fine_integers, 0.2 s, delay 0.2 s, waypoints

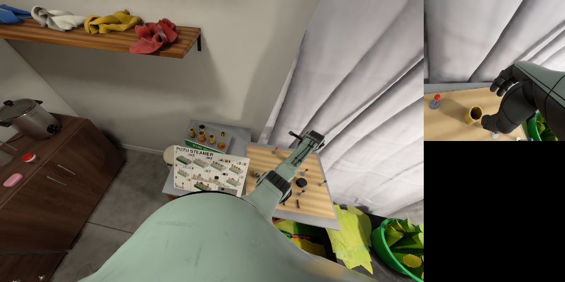R 567 -576 951, 1 0 -100, 56 -83 0, 56, tips 20 18 148, 31 94 150, 8 94 150, -13 49 80. Base. Camera 104 29 1710, 60 -6 -80, -7 -100 2
56740,-57563,95121,30011,9286,85,5641,1979,1835,14835,3097,9360,14951,765,9412,14972,-1329,4860,7962,0,0,0

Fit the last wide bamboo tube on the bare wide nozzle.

56742,-57526,91462,30010,9279,94,5725,1985,1844,14837,3095,9372,14951,762,9417,14968,-1326,4859,7973,0,4,-8
